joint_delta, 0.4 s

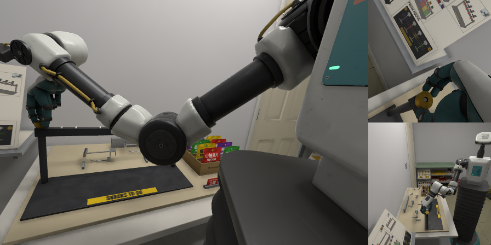R joints 40 2 83 -14 -88 22, 607 -296 1065, -1 -1 -100, 89 -46 0, 28, tips 17 27 124, 24 70 125, 6 70 125, -9 40 59, -22 40 53. Torso joints 454. Base. Camera 205 145 1230, 2 -97 -24, -99 -5 14

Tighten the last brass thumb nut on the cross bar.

R521634498948480047503t499497500i500500500m500500500r500500502l501500502 B500500500
